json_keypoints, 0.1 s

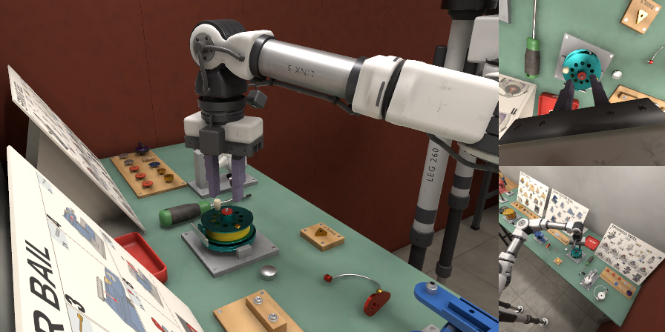R 679 -297 104, 0 0 -100, -32 95 0, 31. Base. Camera 1056 113 377, -67 -64 -38, -68 73 -2
{"arm": {"points": [678.7, -297.1, 223.8, 687.3, -321.5, 103.9, 671.2, -273.0, 103.7]}, "base": [0.0, 0.0, 0.000]}

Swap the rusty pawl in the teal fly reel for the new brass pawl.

{"arm": {"points": [678.8, -297.1, 200.8, 687.3, -321.5, 80.9, 671.2, -273.0, 80.7]}, "base": [-0.1, 0.3, 0.000]}
